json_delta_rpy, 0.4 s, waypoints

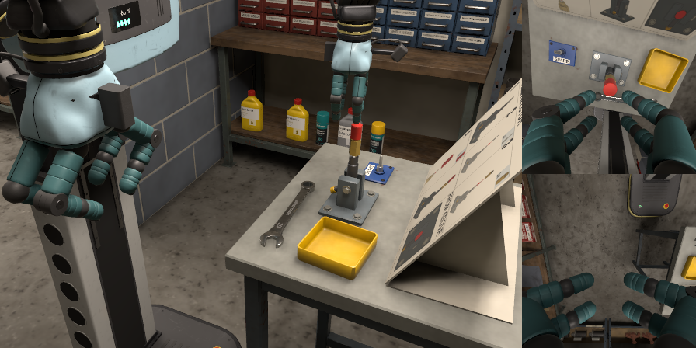R 385 -417 321, 0 0 -100, 0 100 0, 29, tips 19 -22 109, 19 23 109, -19 23 109, -19 -23 109. L 457 148 211, 0 0 -100, 17 -98 0, 31, tips 19 23 131, 19 -24 131, -19 -24 131, -19 24 131. Base. Camera 682 -688 575, -38 77 -51, 90 43 -1

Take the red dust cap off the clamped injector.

{"right": {"position": {"x": 0.1, "y": 0.1, "z": -0.1}, "thumb": {"thumb_x": 0.0, "thumb_y": 0.4, "thumb_z": 0.4}, "index": {"index_x": 0.0, "index_y": 0.1, "index_z": 0.7}, "middle": {"middle_x": 0.0, "middle_y": 0.1, "middle_z": 0.7}, "ring": {"ring_x": 0.0, "ring_y": 0.0, "ring_z": 0.7}}, "left": {"position": {"x": -0.6, "y": -0.7, "z": -34.4}, "rotation": {"roll": -0.1, "pitch": -0.1, "yaw": 0.0}, "thumb": {"thumb_x": 0.0, "thumb_y": 0.0, "thumb_z": -0.1}, "index": {"index_x": 0.0, "index_y": -0.3, "index_z": 0.6}, "middle": {"middle_x": 0.0, "middle_y": -0.3, "middle_z": 0.6}, "ring": {"ring_x": 0.0, "ring_y": 0.4, "ring_z": 0.1}}, "base": {"forward": 0.1, "left": -0.1, "turn_left": 0.0}}
